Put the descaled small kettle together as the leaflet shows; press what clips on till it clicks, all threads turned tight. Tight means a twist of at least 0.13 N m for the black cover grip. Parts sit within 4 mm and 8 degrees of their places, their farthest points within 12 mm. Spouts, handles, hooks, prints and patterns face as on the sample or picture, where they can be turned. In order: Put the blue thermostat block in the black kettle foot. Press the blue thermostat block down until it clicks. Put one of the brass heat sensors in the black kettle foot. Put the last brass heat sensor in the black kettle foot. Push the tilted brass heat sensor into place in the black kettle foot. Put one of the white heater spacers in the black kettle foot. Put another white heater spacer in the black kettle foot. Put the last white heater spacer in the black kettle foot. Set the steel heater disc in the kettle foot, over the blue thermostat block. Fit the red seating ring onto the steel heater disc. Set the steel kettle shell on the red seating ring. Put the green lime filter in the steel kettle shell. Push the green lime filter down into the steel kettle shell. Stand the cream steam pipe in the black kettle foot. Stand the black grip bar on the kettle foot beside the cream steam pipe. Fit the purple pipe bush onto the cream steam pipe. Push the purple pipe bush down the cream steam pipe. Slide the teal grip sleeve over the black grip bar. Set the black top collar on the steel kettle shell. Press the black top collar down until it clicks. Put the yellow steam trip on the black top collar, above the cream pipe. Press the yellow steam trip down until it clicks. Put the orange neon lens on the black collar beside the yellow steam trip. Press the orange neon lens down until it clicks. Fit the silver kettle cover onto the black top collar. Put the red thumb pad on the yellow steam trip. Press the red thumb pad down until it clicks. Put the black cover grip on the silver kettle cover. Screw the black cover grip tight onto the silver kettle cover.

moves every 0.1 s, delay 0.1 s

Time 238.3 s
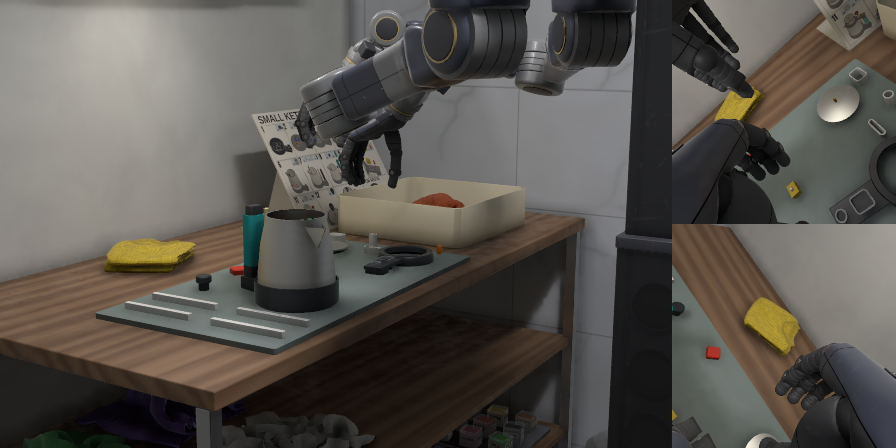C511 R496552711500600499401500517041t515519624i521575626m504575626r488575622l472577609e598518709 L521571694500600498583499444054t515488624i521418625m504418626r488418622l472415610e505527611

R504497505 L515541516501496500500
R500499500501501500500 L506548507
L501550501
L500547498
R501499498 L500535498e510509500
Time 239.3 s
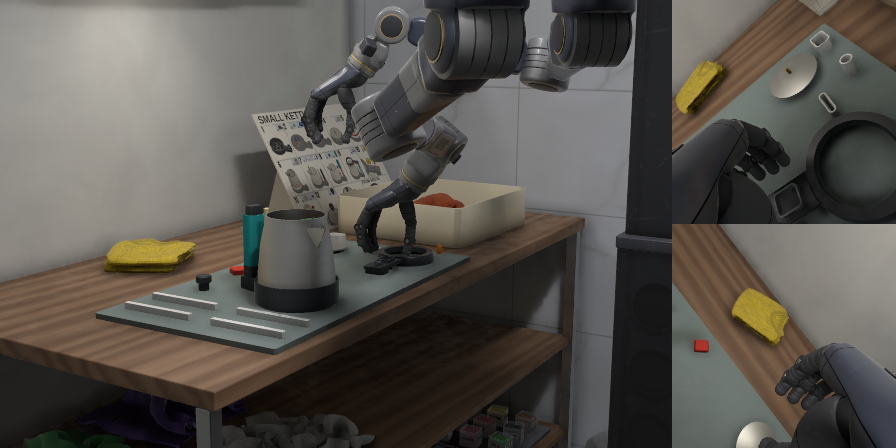C511 R497551713500600500402500520041t515519624i521575626m504575626r488575622l472577609e599518710 L525602699500600499585499447054t515488624i521418625m504418626r488418622l472415610e519536613

hold
hold
R500499498
R500499497 L500498498
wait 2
R500499498
hold
L500502499t500497500i500501501m500501500r500504500l500505500
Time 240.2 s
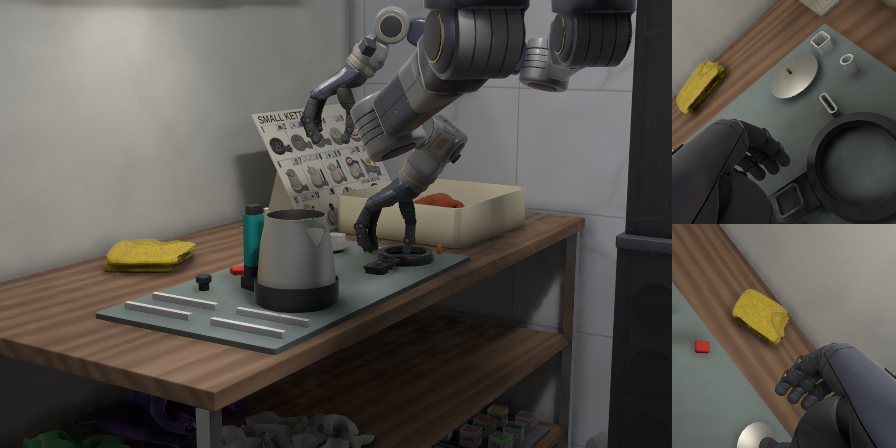C511 R497551713500600500402500520041t515519624i521575626m504575626r488575622l472577609e599518710 L525602699500600499585499447054t515488624i521418625m504418626r488418622l472415610e518536613

L500508499t501488499i500505500m500503499
L500512498t500496500i500503500m500504500r500503500l500501499
L500513498t500492499i500504499m500503499r500502500l500501499
L500509499t500503500i500501500m500502500
L500503499t500503500
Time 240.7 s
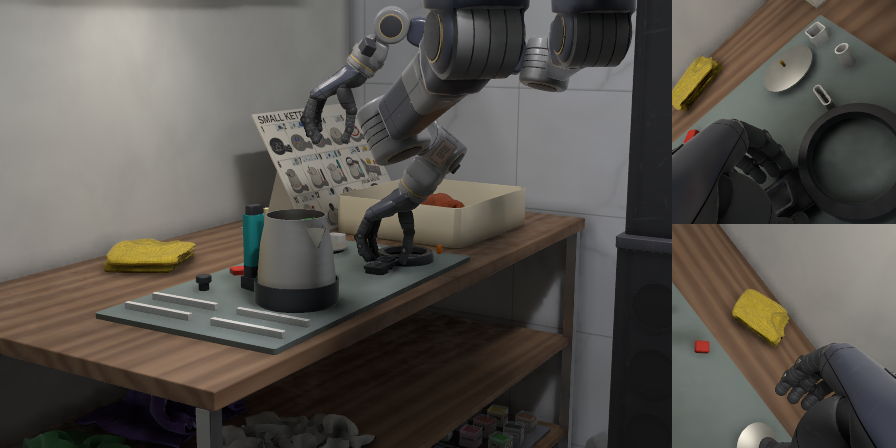C511 R497551713500600500402500520041t515519624i521575626m504575626r488575622l472577609e599518710 L525607700500600498585499447041t515479624i521423625m504423625r488422622l472420609e521538613

hold
L500499498
hold
Lt500496500i500505500m500504500r500505500l500507500
hold
Lt500496500i500505500m500505500r500505500l501506500
Lt500496500i500505500m500504500r500505500l501506500
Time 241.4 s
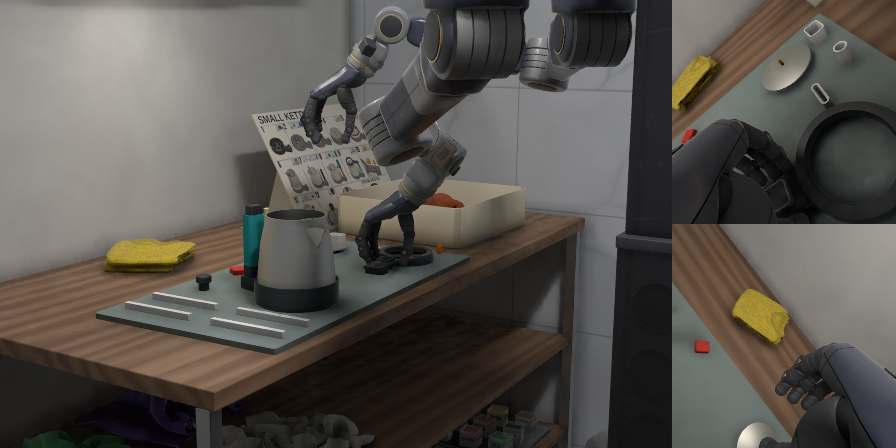C511 R497551713500600500402500520041t515519624i521575626m504575626r488575622l472577609e599518710 L524608700500600499585499447038t515480624i521427625m504426625r488427622l472427609e521538613

Lt500501500i501500500m500504500r500505500l500505500
Lt500494499i500503499m500501499r500502500l500502500
Lt501480496i500509498m500503499r500502499
Lt503467490i499516496m500506498r500504499
L500495499t503466488i500518495m500508497
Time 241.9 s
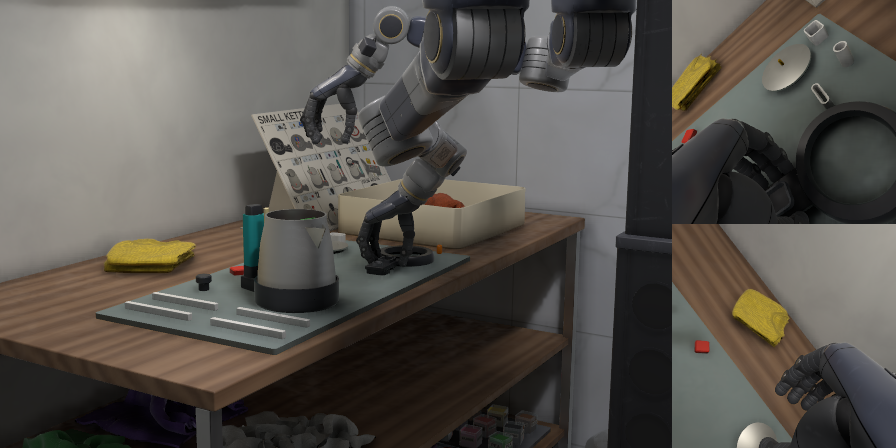C511 R497551713500600500402500520041t515519624i521575626m504575626r488575622l472577609e599518710 L524608700500600499585499447034t516478624i521429625m504429625r488429622l473431609e521538613

L500487499499500500500t503466488i500520495m500510497r500505499l500501500
L500477499499504500500t502467488i500521494m500511497
L501469498499511500500t501467488
L498466496500516500500m500510497
L495468494500518500500e469493489
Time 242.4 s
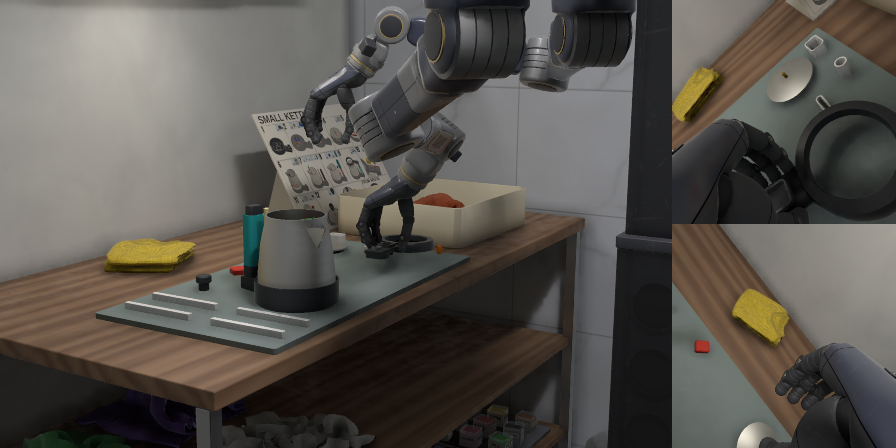C511 R497551713500600500402500520041t515519624i521575626m504575626r488575622l472577609e599518710 L525597700500600497579499438033t517477624i521429625m504429625r487430622l472432609e513536611

L491473490500518500500e467494485
L486478486500518500500
L482483482500519499500
L479485480500519499500
L478485479500518500500
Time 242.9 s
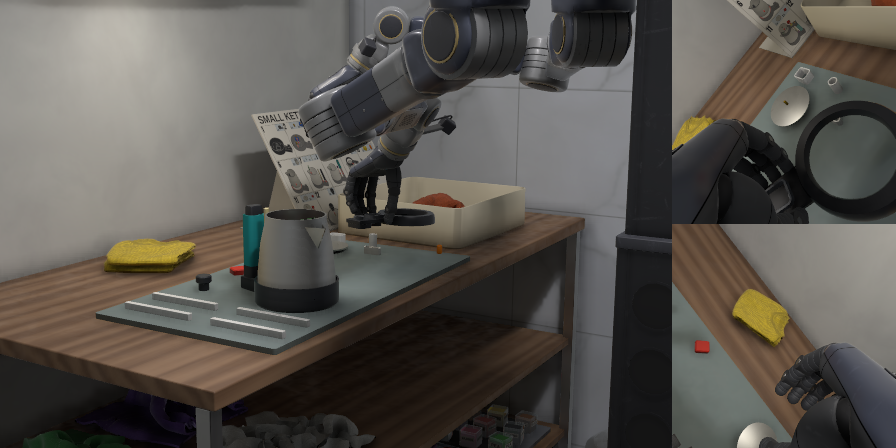C511 R497551713500600500402500520041t515519624i521575626m504575626r488575622l472577609e599518710 L517585693499600497552498415033t516477624i521429625m504429625r487430622l472432609e494535599

L478486479500518500500e472498471
L478486479500519500500
L477485479500519500500
L478485479500519499500t500467488r501505499
L478486479500519499500
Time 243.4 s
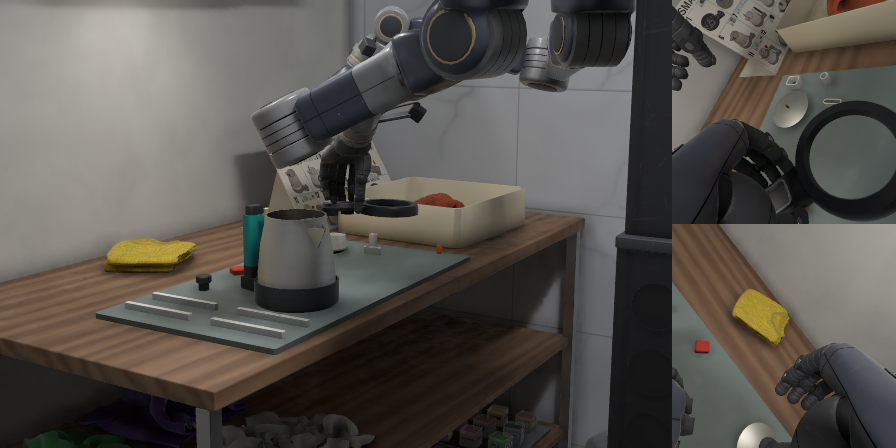C511 R497551713500600500402500520041t515519624i521575626m504575626r488575622l472577609e599518710 L505577682498600498519498402033t516477624i521429625m504429625r487430622l472432609e481534582

L478486479500519500500
L478486479500518500500e487493477
L478486479500518500500
L478486479500519500500
L478486479500519500500
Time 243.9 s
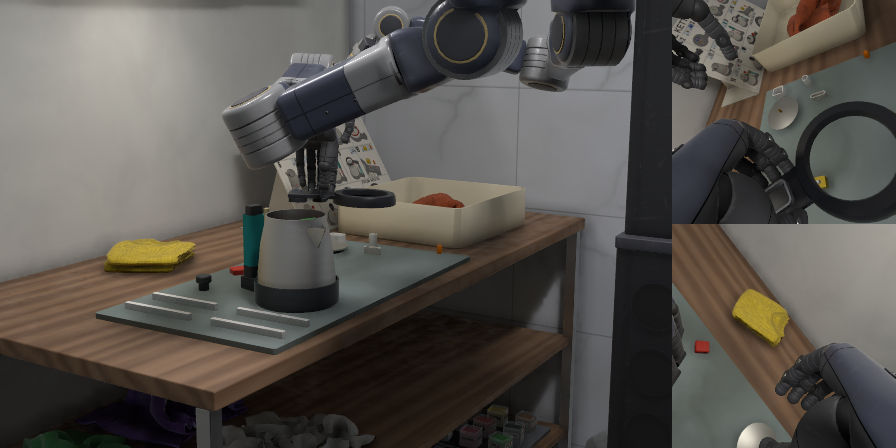C511 R497551713500600500402500520041t515519624i521575626m504575626r488575622l472577609e599518710 L492570671498600499484499401033t516477624i521429625m504429625r488430622l472432609e474532570

L478486479500519500500
L478485479500519500500
L478485479500519500500
L478487479500519500500
L480489480500519500500e495488499
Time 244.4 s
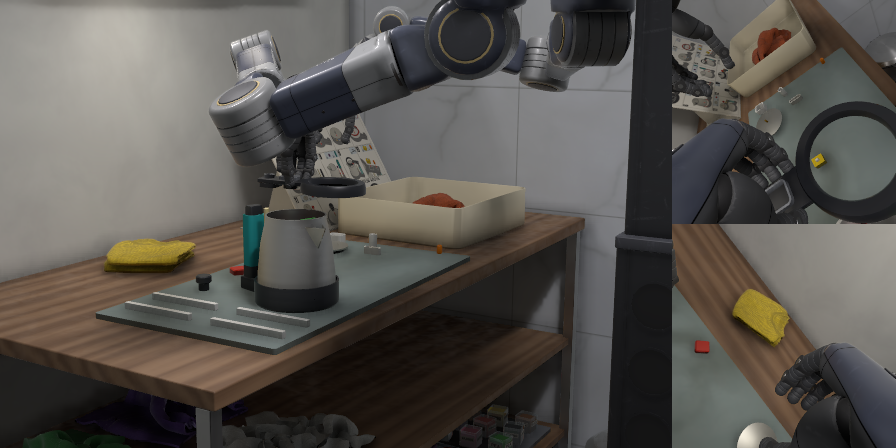C511 R497551713500600500402500520041t515519624i521575626m504575626r488575622l472577609e599518710 L480562661498600500451499413033t516477624i521429625m504429625r488430622l472432609e472529565

L482495482500519500500
L486505486500518500500
L492512491499515500500
L497513495499511500500
L500510498500506500500
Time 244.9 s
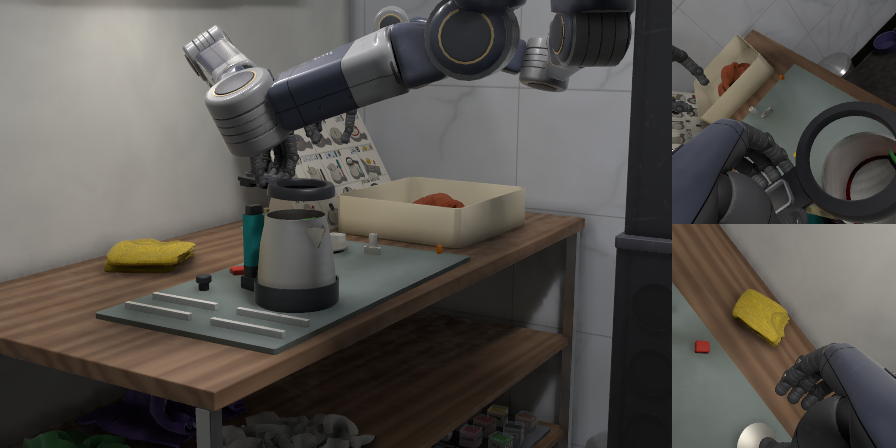C511 R497551713500600500402500520041t515519624i521575626m504575626r488575622l472577609e599518710 L472564654499600500426499433033t516477624i521429625m504429625r488430622l472432609e471527567

Lt499467488m501510497
hold
hold
L501501498501501501500
L501502498502502502500
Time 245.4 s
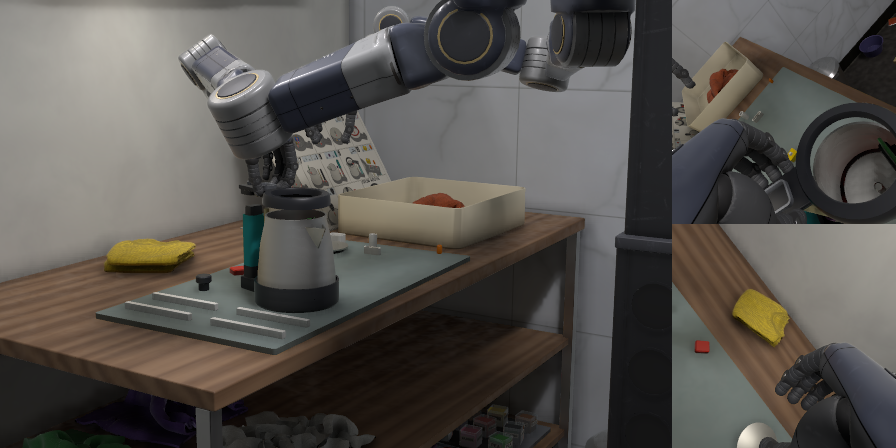C511 R497551713500600500402500520041t515519624i521575626m504575626r488575622l472577609e599518710 L472566654499600501423499436033t514477624i522429625m505429625r488429622l472432609e472528567

L501504497503503503500
L501505497503502503500
L500506499502501501500t502467488r500506498
L499506500
L500507500498500498500
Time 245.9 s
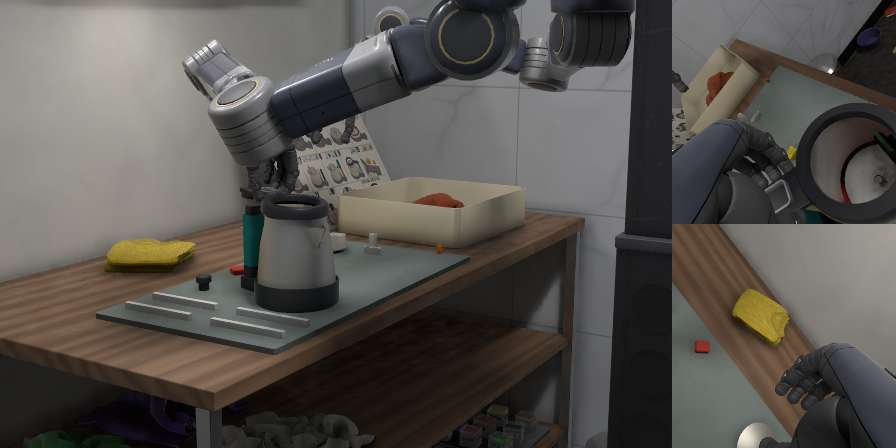C511 R497551713500600500402500520041t515519624i521575626m504575626r488575622l472577609e599518710 L472569653495600505421499438033t514477624i522429625m505429625r488429622l472432609e472530565

L500507500496500497500
L500505500496500496500
L500503500496500497500
L500502499
hold
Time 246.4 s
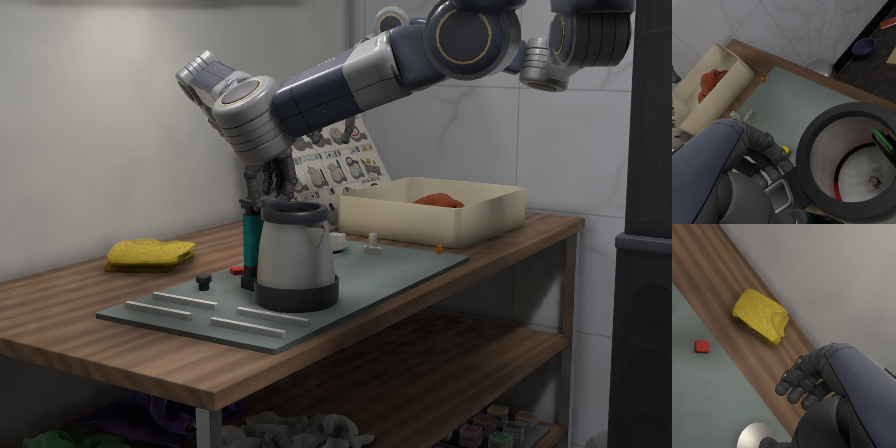C511 R497551713500600500402500520041t515519624i521575626m504575626r488575622l472577609e599518710 L471572654501600498421499439033t515477624i522429625m505429625r488429621l472432609e473530570

L501499498
hold
Lt501474492i499515496m500508498r500504499
Lt500491498i499505499m500503499r500501500
Lt500501500i500499500m500499500r500499500l500499500
Lt500502500i501498500m500498500r500498500l500497500
Lt500503500i501497500m500497500r500496500l500496500
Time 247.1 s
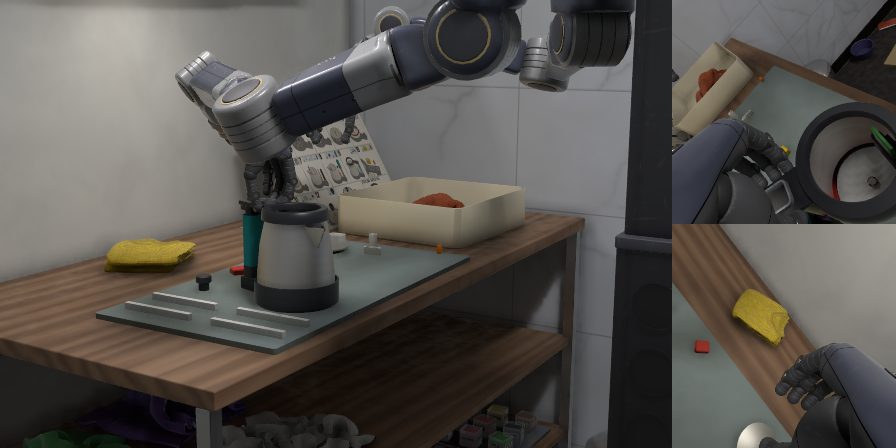C511 R497551713500600500402500520041t515519624i521575626m504575626r488575622l472577609e599518710 L472572654500600498421499439037t515479624i521428625m505428625r488428622l472432609e473530570

Lt500503500i500496500m500496500r500495500l500495500
Lt500511500i500489500m500489500r500489500l500485500
Lt500518500i500482500m500481500r500484500l500479499
Lt500518500i500483500m500482500r500482500l500480497
Lm500489500
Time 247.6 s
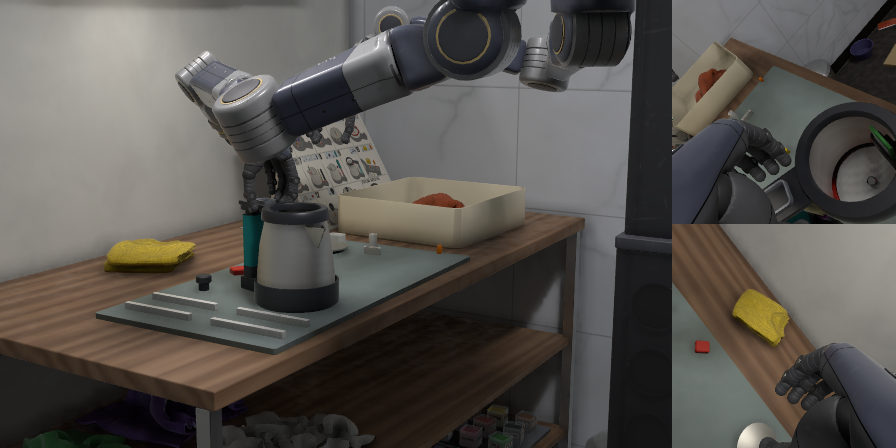C511 R497551713500600500402500520041t515519624i521575626m504575626r488575622l472577609e599518710 L471572654500600498421499439067t515494625i522411626m505411626r487413622l472410609e473530570

Li499496500
Ll500499500
hold
L500493499
L501487498
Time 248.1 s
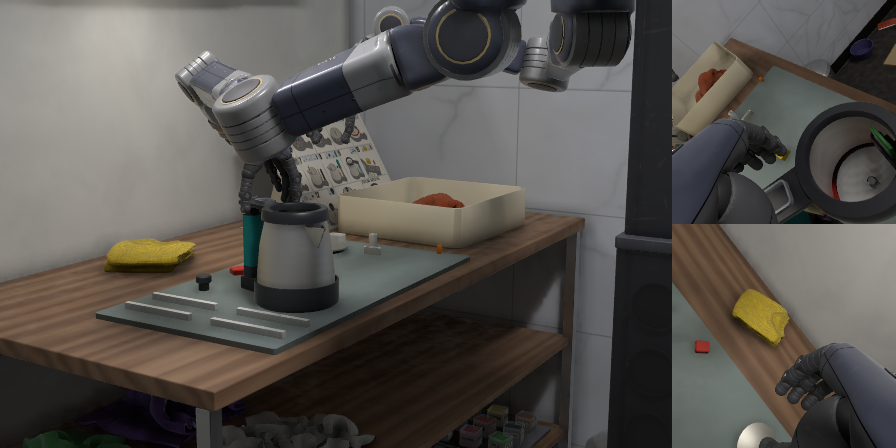C511 R497551713500600500402500520041t515519624i521575626m504575626r488575622l472577609e599518710 L471572654500600498421499439082t515502624i521405626m504405625r487404622l472404606e473529570

L505486493
L509489488e496498489
L513494483501500500500
L515497481
L516500480
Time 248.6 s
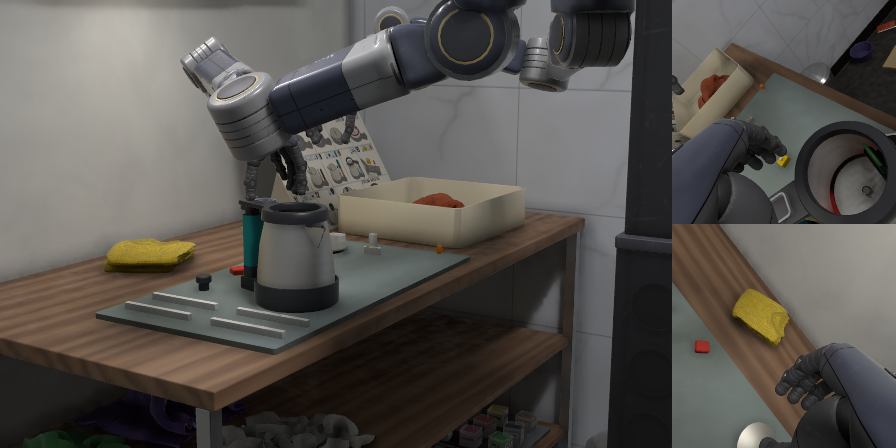C511 R497551713500600500402500520041t515519624i521575626m504575626r488575622l472577609e599518710 L476567649500600499421500439082t515502624i521405626m504405625r487404622l472404607e471530562

L516500480500500500500
L514500483
L511500486
L507500492501500500500
hold
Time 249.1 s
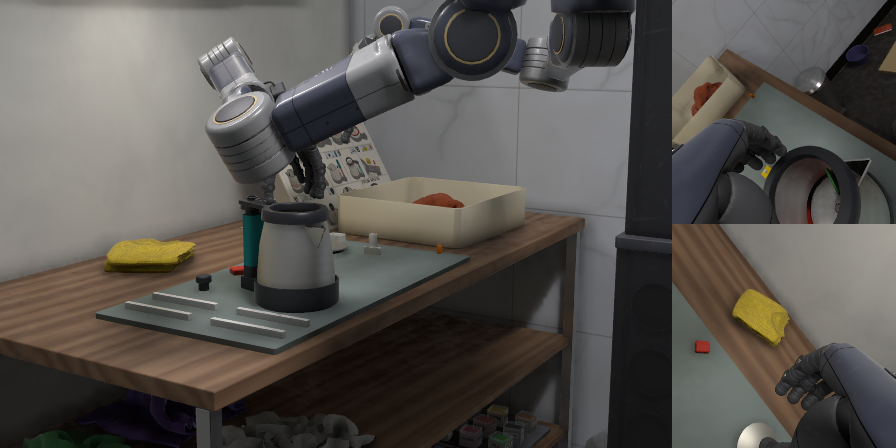C511 R497551713500600500402500520041t515519624i521575626m504575626r488575622l472577609e599518710 L483567640500600500421500439082t515502624i521405626m504405625r487404622l472404607e472535554

L501499499500500500500
hold
L500500499
L500504499e499498500
L500508498
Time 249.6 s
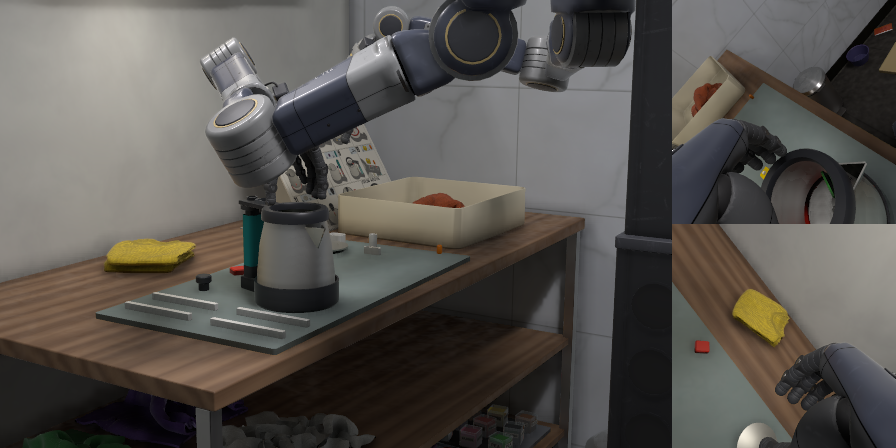C511 R497551713500600500402500520041t515519624i521575626m504575626r488575622l472577609e599518710 L483567640500600500421500438082t515502624i521405626m504405625r487404622l472404607e472535554

L499510498
L500512498
L499515498
L498517497m499501501
L498517497
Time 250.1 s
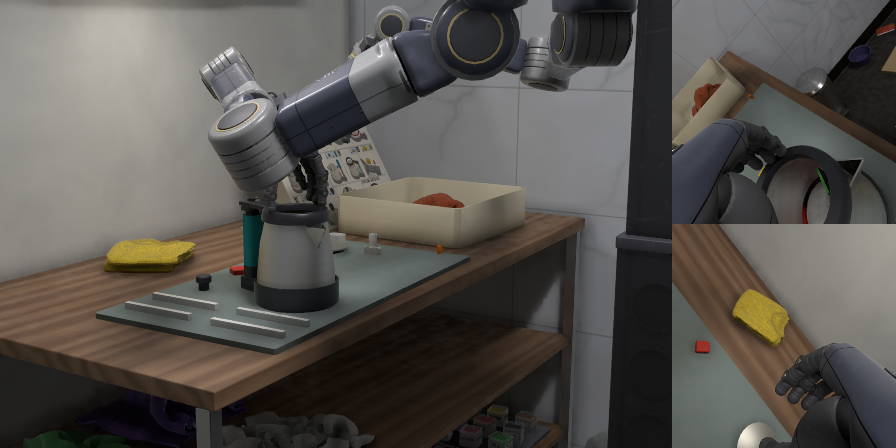C511 R497551712500600500402500520041t515519624i521575626m504575626r488575622l472577609e599518710 L483570640501600502421502438083t515503624i521405626m505404624r487404622l472404607e473537553

L498517498m499500502
Lt501498501m499500503
Li501500499m499500503
L498516498t501500501i501498500m499498504r500498500l500498499
L499509498
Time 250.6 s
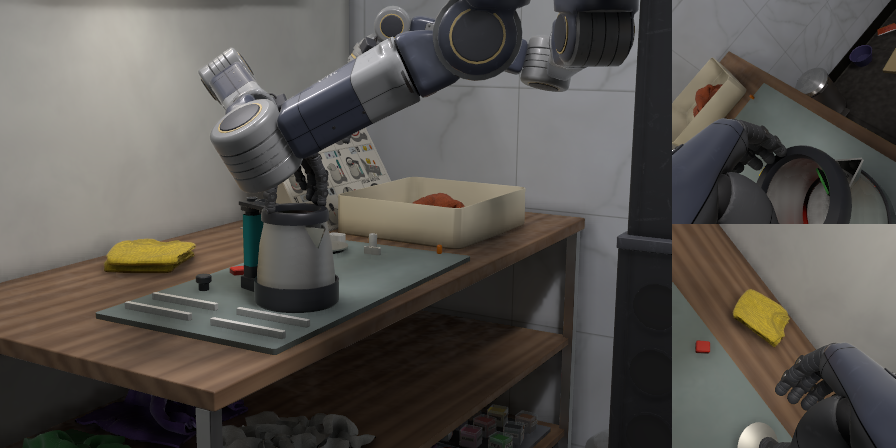C511 R497551712500600500402500520041t515519624i521575626m504575626r488575622l472577609e599518710 L483570640501600503421502439083t515503625i521404625m504405624r487404622l472404606e473537553

L500502498t501500500i500498500
L501495499m499497502
L502490499t501502499
L503490499
Lt500501500m501501499
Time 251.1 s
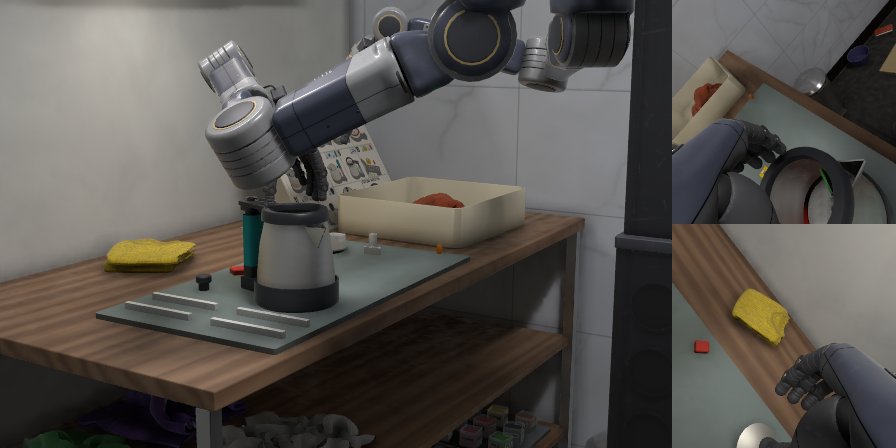C511 R497552713500600500402500520041t515519624i521575626m504575626r488575622l472577609e599518710 L483567640500600500421500438086t516503624i521402625m503401627r487402622l472403606e472535554

Li500501500m501501498
hold
Lm500500499
hold
L500500499
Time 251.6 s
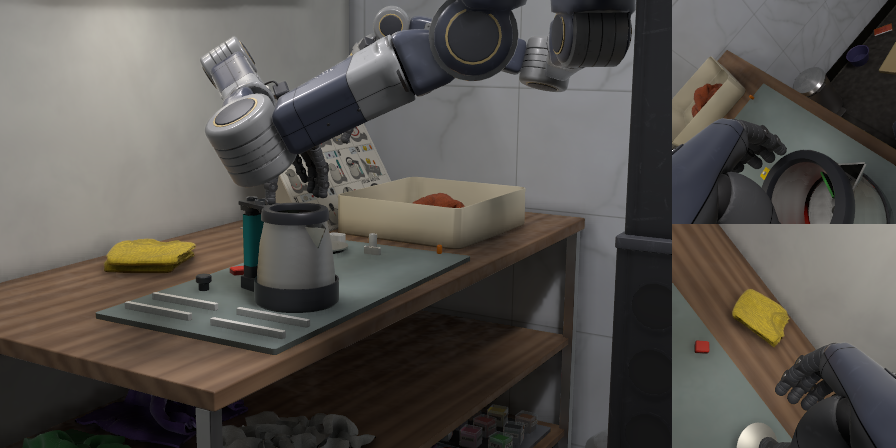C511 R497551713500600500402500520041t515519624i521575626m504575626r488575622l472577609e599518710 L483566640500600500421500438086t515504624i521403625m504403625r487402622l472403606e472535554

hold
L501500499
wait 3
Lt500501500i499498500m500506499r500501500
Lt499503500i497495500m500527492r500518498l500506502
Lt500506499i496493499m501547471r501547482l504535501
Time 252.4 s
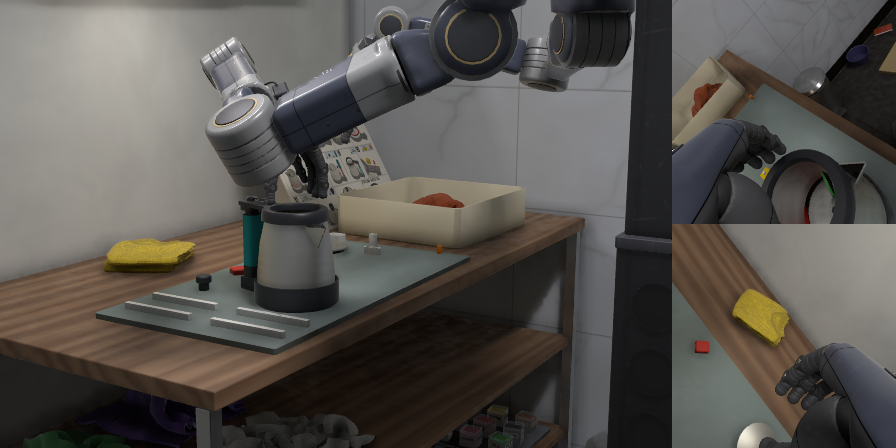C511 R497551713500600500402500520041t515519624i521575626m504575626r488575622l472577609e599518710 L483567640500600500421500438083t515505624i520400625m504413623r487408621l473405607e472535554

Lt500507499i495494499m502543456r502553457l507555481
Lm502524464r503535452l505547455
Lm501507482r501511469l502520458
Lm500502493r501501489l499501474
Lm500500495l500499493
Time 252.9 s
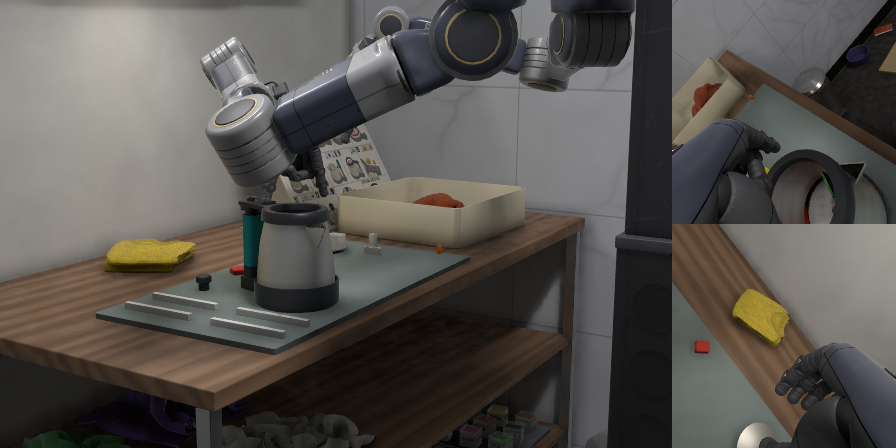C511 R497551713500600500402500520041t515519624i521575626m504575626r488575622l472577609e599518710 L483567640500600500421500438070t515512623i515396624m506457578r490460571l478462564e472535554

Lr500499495l501499496
Lt500498501i500501501l501499497
L501496502500499500500t500487501i500509501
L502491506500498500500t500484501i500512501
L505492519500494500500i500513500e497490515
